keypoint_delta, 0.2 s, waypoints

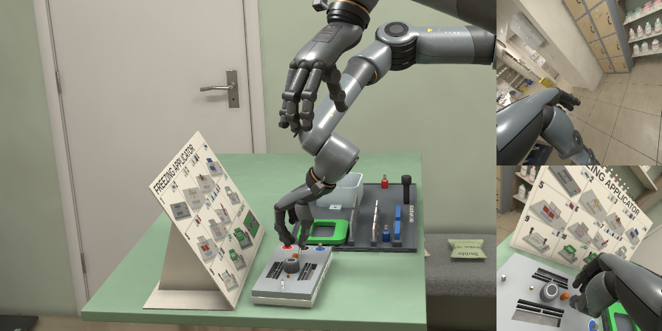R 57 662 1584, 1 100 0, -85 1 53, 13, tips 17 31 123, 25 61 125, 6 61 125, -13 42 57. L 85 286 1179, 0 100 0, 71 0 70, 96, tips 17 13 122, 29 -106 123, 6 -107 125, -18 -107 121. Camera 748, -2 29 96, 100 7 0

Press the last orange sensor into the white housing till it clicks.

R502491542516498494498500513t500494500i501508500m500507500r500498506 L501500501499500501499500500
